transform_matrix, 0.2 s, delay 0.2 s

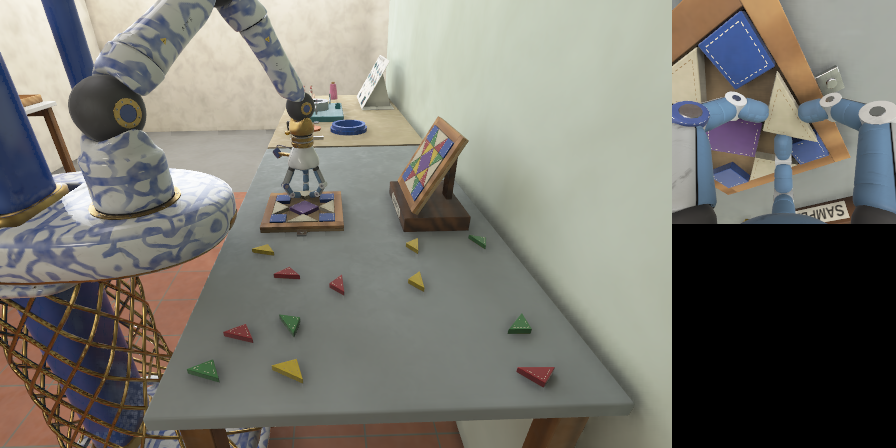R 359 332 24, 0 0 -100, 86 51 0, 30, tips 0 -24 132, 20 11 132, -20 10 133. Base. Camera 436 -645 470, 1 87 -49, 100 -2 -1
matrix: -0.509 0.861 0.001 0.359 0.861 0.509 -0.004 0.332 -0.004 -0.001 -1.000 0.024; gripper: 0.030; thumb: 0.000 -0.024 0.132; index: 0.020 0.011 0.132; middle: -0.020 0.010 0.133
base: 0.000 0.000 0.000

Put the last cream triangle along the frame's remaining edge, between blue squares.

matrix: -0.509 0.861 0.001 0.358 0.861 0.509 -0.003 0.332 -0.003 -0.001 -1.000 0.018; gripper: 0.016; thumb: 0.000 -0.022 0.131; index: 0.016 0.010 0.131; middle: -0.016 0.009 0.131
